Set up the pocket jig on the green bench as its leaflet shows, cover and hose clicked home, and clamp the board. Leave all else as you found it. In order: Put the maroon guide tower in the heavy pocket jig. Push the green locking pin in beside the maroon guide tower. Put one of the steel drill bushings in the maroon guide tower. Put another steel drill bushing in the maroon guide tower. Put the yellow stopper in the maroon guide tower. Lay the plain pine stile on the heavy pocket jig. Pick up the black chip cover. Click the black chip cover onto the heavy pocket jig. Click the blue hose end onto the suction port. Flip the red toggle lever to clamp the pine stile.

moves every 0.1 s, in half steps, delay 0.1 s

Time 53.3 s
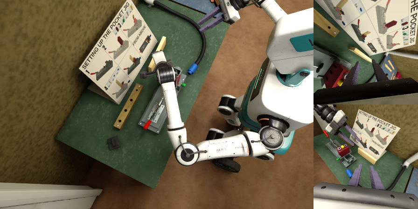C571 R550744420430571487481500598030e632750469 L502761389490573568466433567047e528735275

L483530518504474446500
L486530518499474446500
L486532518497476446500
L488532519492476446500
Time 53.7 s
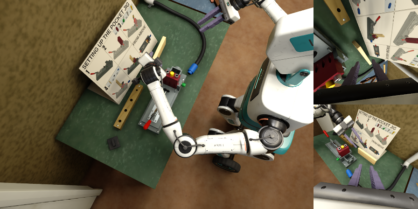C571 R550744420430571487481500598030e632750469 L498768394509572569426458553047e527739283

L489536516489476448500
L492538517488478455500
L495540518489482464500
L500536514492490476500
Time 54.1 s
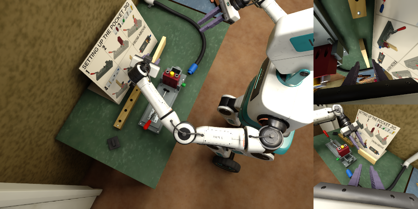C571 R550744420430571487481500598030e632750469 L496776398524570567409492541047e528741295

L501526509496496490500
L500512504
L498504501
hold
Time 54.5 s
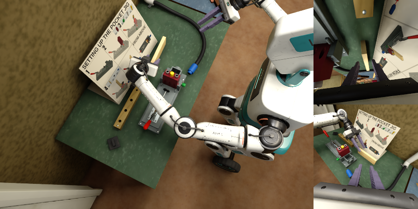C571 R550744420430571487481500598030e632750469 L496781400527570566408500538047e529742301

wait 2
L500510504
L503524508
L503534512
L504538514
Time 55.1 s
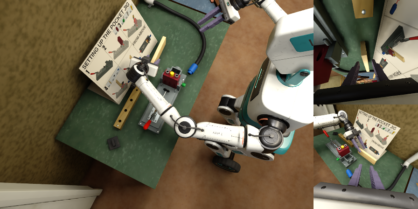C571 R550744420430571487481500598030e632750469 L496784401527570566408500538047e529743302

L507540515
L507536515
L504528510
L503522508
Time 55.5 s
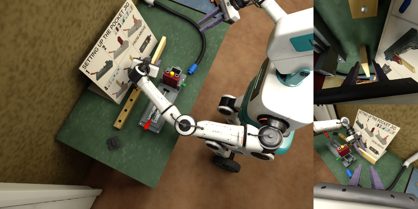C571 R550744420430571487481500598030e632750469 L497792404527570566408500538047e531747305

hold
hold
hold
L500500500500500500460
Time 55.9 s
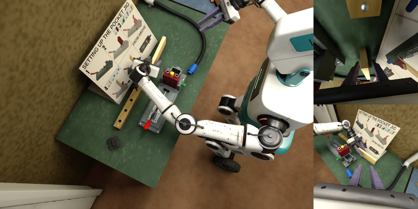C571 R550744420430571487481500598030e632750469 L498794405527570566408500538047e531748306

L500500500500500500460
L500500500500500500460
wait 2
L500500500500500500471
hold
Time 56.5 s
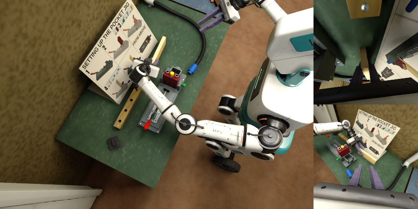C571 R550744420430571487481500598030e632750469 L498794405527570566408500538018e531748306

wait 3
L500486500
L500466500
L499434498504502510500
L500412496508506521500
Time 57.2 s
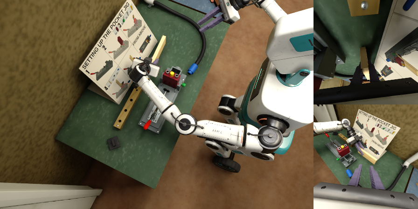C571 R550744420430571487481500598030e632750469 L498791405527571566408500538018e531746305

L498406489512512538500
L498410485514518548500
L498416482511520555500
L499420479507520557500
